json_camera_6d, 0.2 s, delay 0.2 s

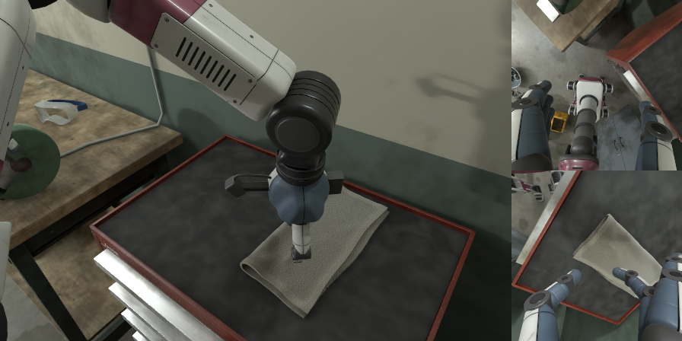R 60 100 559, 3 69 72, -7 -72 69, 47, tips 0 -33 145, 23 100 132, 0 32 146, -23 100 132. L -490 -34 607, 5 79 61, 99 -11 7, 126, tips 0 76 145, 23 -74 147, 0 -74 147, -23 -74 147. Camera 575, -5 -79 -61
{"right": {"position": [0.060, 0.100, 0.559], "rotation": [-0.997, 0.075, -0.030, -0.075, -0.721, 0.689], "gripper": 0.047, "thumb": [0.000, -0.033, 0.145], "index": [0.023, 0.100, 0.132], "middle": [0.000, 0.032, 0.146], "ring": [-0.023, 0.100, 0.132]}, "left": {"position": [-0.490, -0.034, 0.607], "rotation": [-0.126, -0.600, 0.790, 0.991, -0.115, 0.071], "gripper": 0.126, "thumb": [0.000, 0.076, 0.145], "index": [0.023, -0.074, 0.147], "middle": [0.000, -0.074, 0.147], "ring": [-0.023, -0.074, 0.147]}}

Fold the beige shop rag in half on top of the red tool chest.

{"right": {"position": [0.054, 0.080, 0.550], "rotation": [-0.997, 0.073, -0.024, -0.067, -0.682, 0.728], "gripper": 0.047, "thumb": [0.000, -0.034, 0.145], "index": [0.023, 0.104, 0.128], "middle": [0.000, 0.032, 0.147], "ring": [-0.023, 0.102, 0.129]}, "left": {"position": [-0.490, -0.034, 0.606], "rotation": [-0.126, -0.600, 0.790, 0.991, -0.115, 0.070], "gripper": 0.126, "thumb": [0.000, 0.076, 0.145], "index": [0.023, -0.074, 0.147], "middle": [0.000, -0.074, 0.147], "ring": [-0.023, -0.074, 0.147]}}
